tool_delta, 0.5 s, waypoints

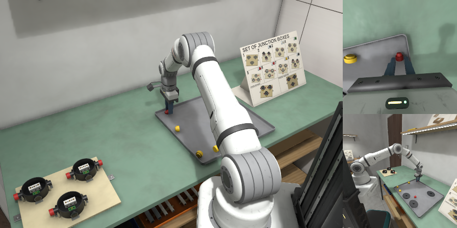R -10 797 1086, 1 100 1, -40 0 92, 24. Base. Camera 824, 0 60 80, 100 0 0

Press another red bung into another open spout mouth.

R500499507500501500476 B500500500
